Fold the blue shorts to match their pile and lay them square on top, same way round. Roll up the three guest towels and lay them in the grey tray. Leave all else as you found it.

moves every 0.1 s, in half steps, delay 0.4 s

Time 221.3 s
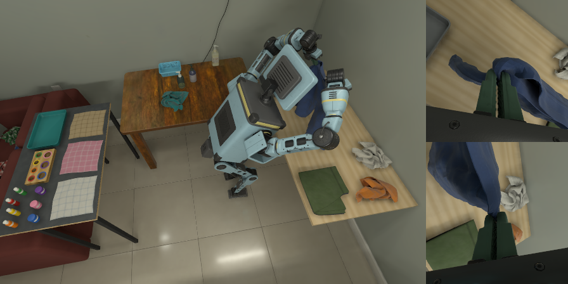C557 R671732469551586509584448514003e626721397 L656731548551585510545483412005e596730596

hold
hold
hold
hold
hold
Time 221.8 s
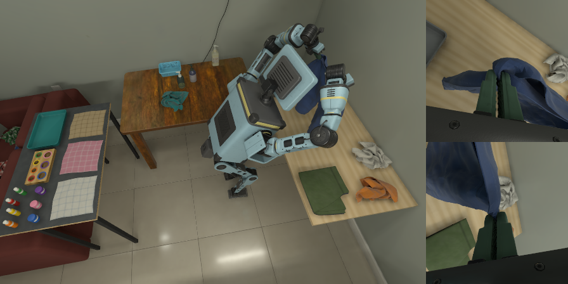C557 R669721467556582510581443512003e623718397 L657721547557582511543482411005e595725591

hold
hold
hold
hold
hold
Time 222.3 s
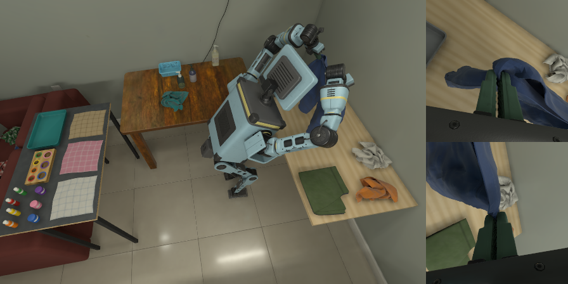C557 R669722467556582510581443512003e623718397 L657721547557582511543482411005e594725591

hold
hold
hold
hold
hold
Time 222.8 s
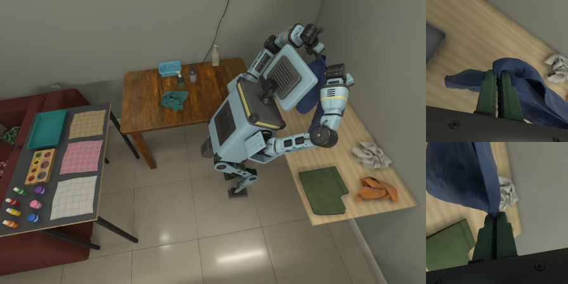C557 R670722467556582510581443512003e623718397 L657721547557582511543482411005e595725592

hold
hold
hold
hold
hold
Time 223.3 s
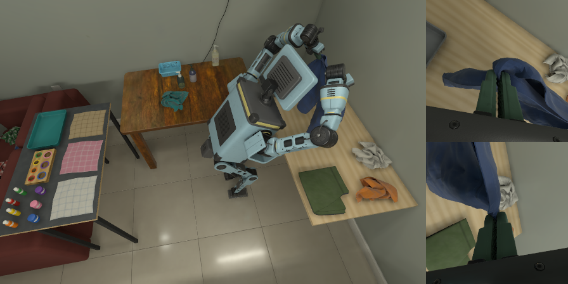C557 R670722467556582510581443512003e623718397 L657721547557582511543482411005e595725592

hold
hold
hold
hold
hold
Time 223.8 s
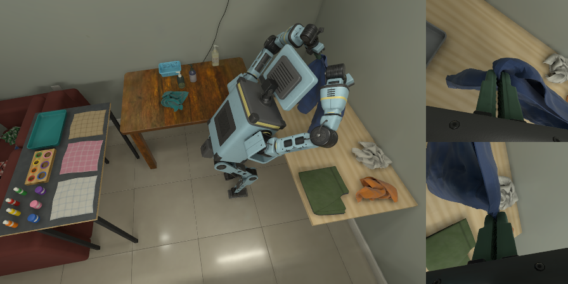C557 R670722467556582510581443512003e623718397 L657721547557582511543482411005e595725592

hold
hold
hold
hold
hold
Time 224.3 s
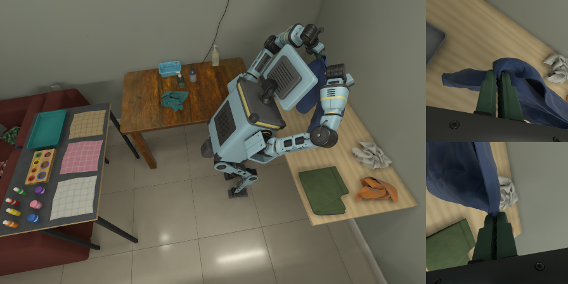C557 R670722467556582510581443512003e623718397 L657721547557582511543482411005e595725592

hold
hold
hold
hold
B494500500
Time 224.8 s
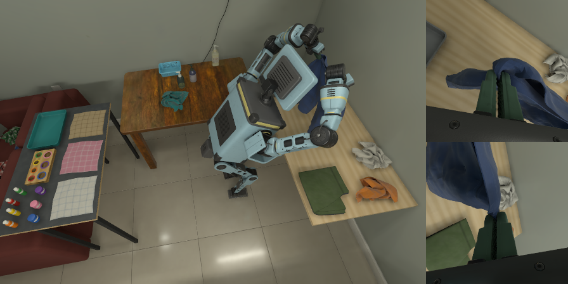C557 R670722467556582510581443512003e623718397 L657721547557582511543482411005e595725592

B483500500
B471500500
B459500500
B449499500
B443499499
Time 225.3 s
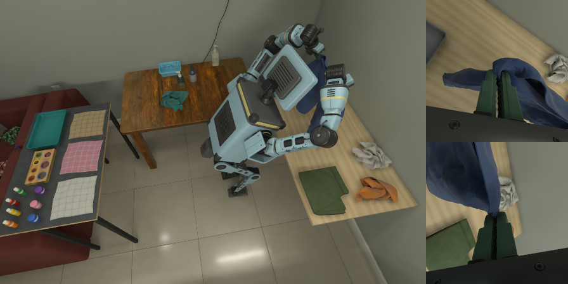C557 R669722467556582510582443512003e622718397 L657721547556582511543482411005e594725591

B439500499
B437500500
B438499500
B443499500
B449500500
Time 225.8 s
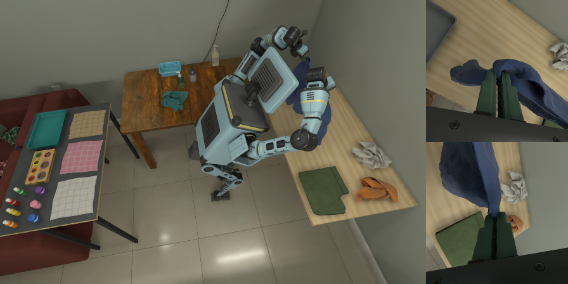C557 R642722462556582510581443512003e599718393 L630721542557582511542482411005e571725587

B458500500
B468500499
B480500500
hold
hold
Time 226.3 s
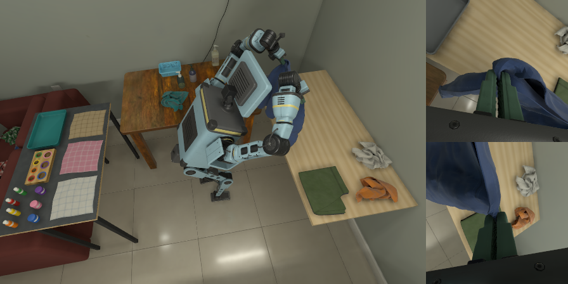C557 R610721457556582510581443512003e567718388 L598721536557582511542482411005e539725582

R508502501500502500500
hold
hold
hold
hold
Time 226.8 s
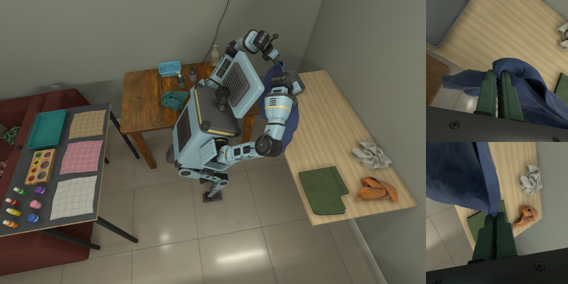C557 R604722456556582510581443512003e557718386 L592721536557582511542482411005e529725580

hold
R500500500
hold
hold
L500500500
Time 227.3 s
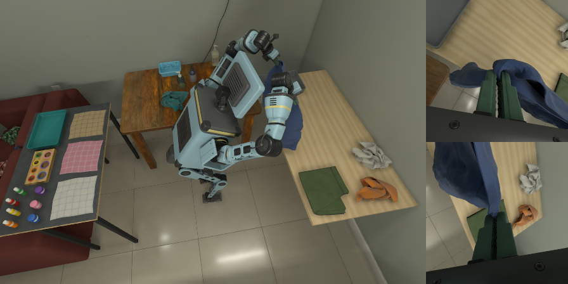C557 R604722456556582510581443511003e557717386 L592721536557582511542482411005e529725580

hold
hold
hold
R500520497500500503500 L500518500500500503500
R499540496 L500540500
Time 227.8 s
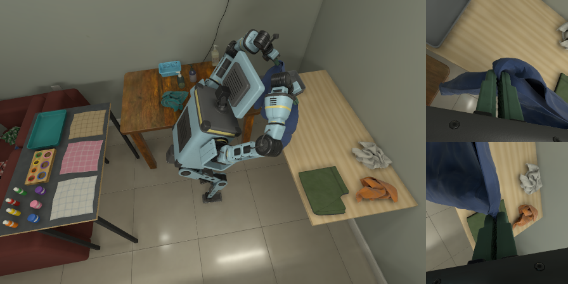C557 R604722456556582510581443511003e557717386 L592721536557582511542482411005e529725580

R502548496500500506500 L501548501500500506500
R500544494500500506500 L500546500498500507500
R500546494500500506500 L500546500498500507500
R500546494500500506500 L499544501500500506500
R500546494498500507500 L499544501500500506500
